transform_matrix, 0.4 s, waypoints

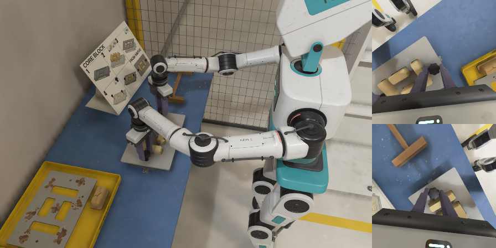R 607 -89 907, -1 -1 -100, -75 66 0, 37. L 604 173 907, 0 0 -100, 38 93 0, 37. Base. Camera 267 928 1942, 15 -67 -73, -98 -22 0
right matrix: -0.663 -0.748 -0.005 0.607 -0.748 0.663 -0.007 -0.089 0.009 -0.001 -1.000 0.907; gripper: 0.037
left matrix: -0.925 0.380 -0.003 0.604 0.380 0.925 -0.001 0.173 0.002 -0.002 -1.000 0.907; gripper: 0.037
base: 0.000 0.000 0.000

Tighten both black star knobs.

right gripper: 0.048
left gripper: 0.052
